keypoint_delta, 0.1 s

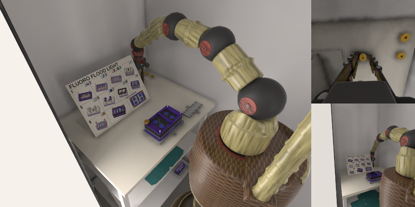R -111 751 1094, 0 100 0, 66 0 75, 35. Base. Camera 775, 0 66 75, 100 0 0

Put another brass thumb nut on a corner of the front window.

R500500500512500514488500487
